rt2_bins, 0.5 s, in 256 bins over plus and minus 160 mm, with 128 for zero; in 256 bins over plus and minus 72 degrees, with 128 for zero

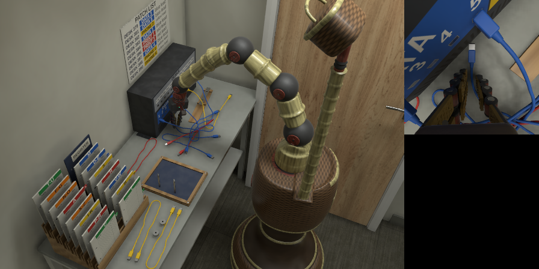R 641 -203 838, 14 -8 -99, -81 -57 -7, 16. Camera 165 1292 2308, 16 -69 -71, -98 -22 0

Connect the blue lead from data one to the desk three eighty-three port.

0 128 128 115 128 128 128 255
